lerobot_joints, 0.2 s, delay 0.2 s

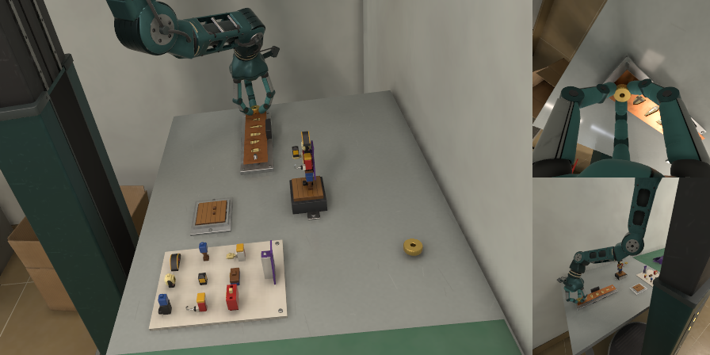R joints -45 2 76 37 -58 113, 278 279 39, -1 0 -100, 14 -99 0, 17, tips 0 -16 151, 16 9 152, -13 8 151. Torso joints 813. Base. Camera 287 -851 622, -1 81 -58, 99 -8 -12
{"j1.pos": -44.9, "j2.pos": 1.9, "j3.pos": 76.4, "j4.pos": 37.5, "j5.pos": -58.0, "j6.pos": 112.6, "grip.pos": 11, "thumb_x.pos": 0.0, "thumb_y.pos": -16.1, "thumb_z.pos": 151.0, "index_x.pos": 15.9, "index_y.pos": 9.2, "index_z.pos": 151.8, "middle_x.pos": -13.2, "middle_y.pos": 7.6, "middle_z.pos": 151.1, "t1.pos": 813.0, "forward.pos": 0.0, "left.pos": 0.0, "turn_left.pos": 0.0}

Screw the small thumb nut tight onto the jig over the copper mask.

{"j1.pos": -46.5, "j2.pos": 0.0, "j3.pos": 78.8, "j4.pos": 32.7, "j5.pos": -50.7, "j6.pos": 125.4, "grip.pos": 10, "thumb_x.pos": 0.0, "thumb_y.pos": 9.1, "thumb_z.pos": 135.5, "index_x.pos": -16.9, "index_y.pos": -11.7, "index_z.pos": 126.1, "middle_x.pos": 16.7, "middle_y.pos": -10.3, "middle_z.pos": 128.2, "t1.pos": 813.1, "forward.pos": 0.0, "left.pos": 0.0, "turn_left.pos": 0.0}
